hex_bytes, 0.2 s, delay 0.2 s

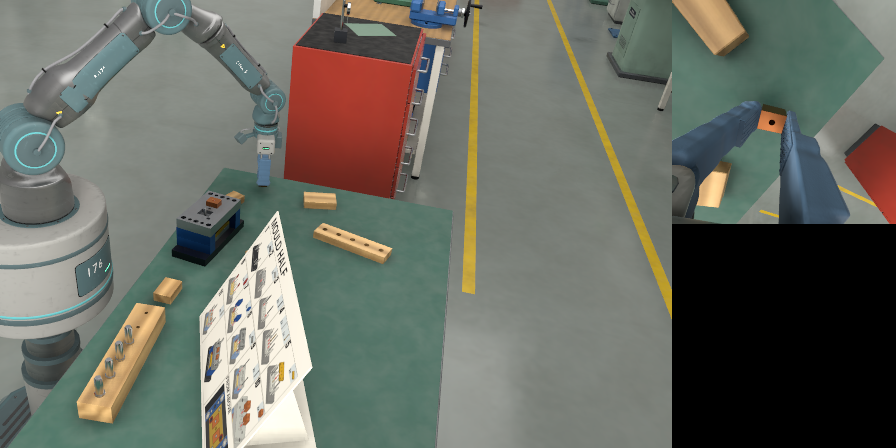R -116 885 1630, -1 100 8, -12 -8 99, 29. Base. Camera 924, 6 53 84, 99 -11 0

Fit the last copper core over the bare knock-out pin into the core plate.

8815CC6EA80D7B6B9FFFF800800800
